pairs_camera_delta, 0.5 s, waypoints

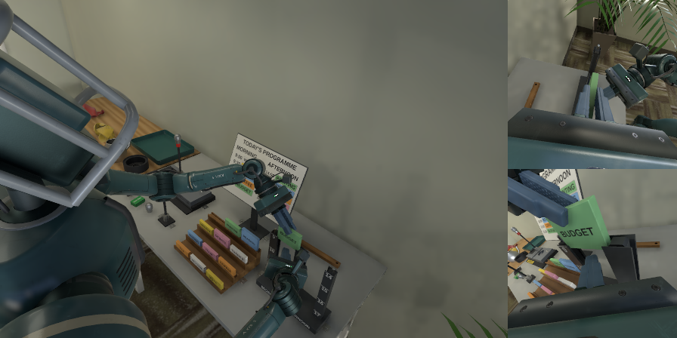R 97 258 911, 9 -26 96, 95 31 -1, 0. L 107 178 877, 51 86 -8, -69 35 -63, 11. Base. Camera 897, 6 -84 -54

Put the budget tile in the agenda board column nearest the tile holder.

R: position x=+0 y=+0 z=+0 grip=+1 | L: position x=+0 y=+14 z=+9 rotation rx=+0.0 ry=+0.0 rz=-0.1 grip=+13 | base forward=+0 left=+0 turn_left=+0.0
